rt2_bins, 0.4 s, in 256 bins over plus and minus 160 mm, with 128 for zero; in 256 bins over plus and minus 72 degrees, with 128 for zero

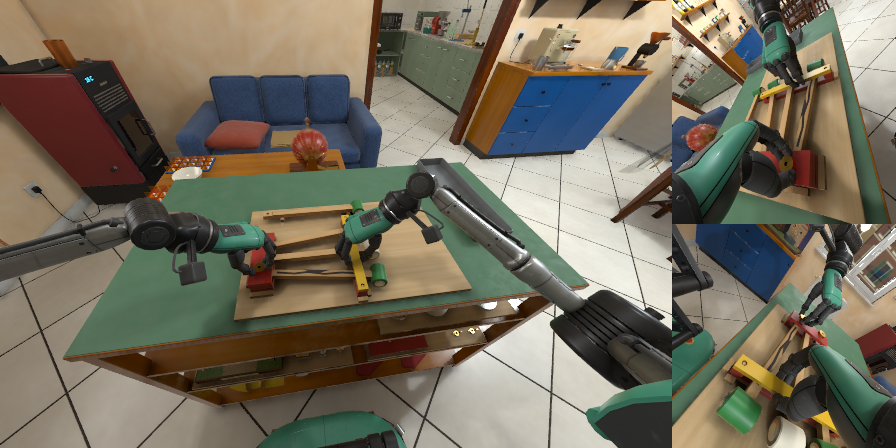R 454 -114 53, 0 5 -100, -1 100 5, 18, tips 15 31 124, 23 64 125, 7 64 125, -10 43 56, -22 42 51. L 449 109 65, 1 -3 -100, -51 86 -3, 18, tips 15 -31 124, 23 -63 125, 6 -64 125, -10 -43 56, -22 -41 51. Base. Head -8 37. Camera 146 -12 484, 70 -11 -71, -14 -99 2

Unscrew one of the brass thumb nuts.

0 128 128 128 128 128 128 247 128 128 128 128 128 128 128 128 128 128 128 128 128 128 128 127 127 128 128 128 192 247 128 128 128 128 128 128 128 128 128 128 128 128 128 128 128 128 128 128 128 128
